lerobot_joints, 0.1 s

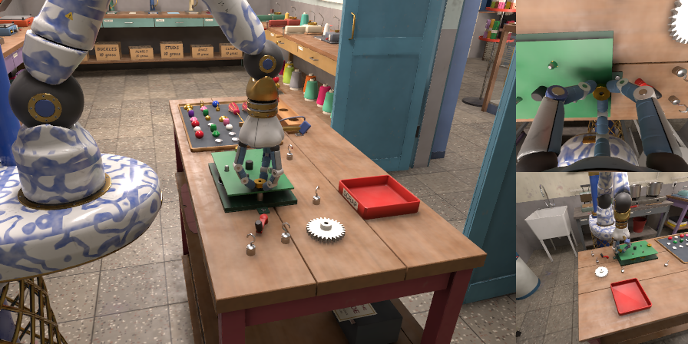R joints -5 22 -6 123 4 35 119, 436 -3 906, 0 0 -100, -54 -84 0, 20, tips 0 -18 146, 15 8 145, -16 10 146. Torso joints 544. Base. Camera 219 -740 1300, 25 87 -44, 96 -27 2
{"j1.pos": -4.7, "j2.pos": 22.2, "j3.pos": -5.9, "j4.pos": 123.1, "j5.pos": 3.9, "j6.pos": 34.7, "j7.pos": 118.6, "grip.pos": 14, "thumb_x.pos": 0.0, "thumb_y.pos": -17.8, "thumb_z.pos": 146.1, "index_x.pos": 14.6, "index_y.pos": 7.8, "index_z.pos": 145.4, "middle_x.pos": -15.9, "middle_y.pos": 10.4, "middle_z.pos": 145.6, "t1.pos": 544.0, "forward.pos": 0.0, "left.pos": 0.0, "turn_left.pos": 0.0}

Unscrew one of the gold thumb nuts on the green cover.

{"j1.pos": 1.0, "j2.pos": 21.8, "j3.pos": 0.6, "j4.pos": 123.4, "j5.pos": -0.3, "j6.pos": 34.8, "j7.pos": 93.3, "grip.pos": 15, "thumb_x.pos": 0.0, "thumb_y.pos": 12.1, "thumb_z.pos": 127.1, "index_x.pos": -19.4, "index_y.pos": -11.1, "index_z.pos": 117.4, "middle_x.pos": 18.9, "middle_y.pos": -10.6, "middle_z.pos": 117.7, "t1.pos": 544.1, "forward.pos": 0.0, "left.pos": 0.0, "turn_left.pos": 0.0}
